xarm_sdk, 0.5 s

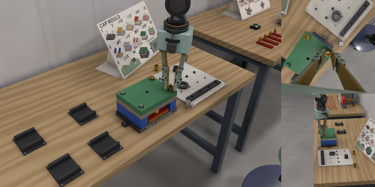R 451 -515 138, 0 0 -100, -50 87 0, 25. Camera 1166 99 780, -53 -60 -60, -75 66 0
arm.set_servo_cartesian([450.8, -515.0, 138.2, 180.0, 0.1, -150.0])
arm.set_gripper_position(120)

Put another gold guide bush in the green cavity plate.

arm.set_servo_cartesian([450.8, -514.9, 127.9, 179.9, 0.1, -150.0])
arm.set_gripper_position(0)
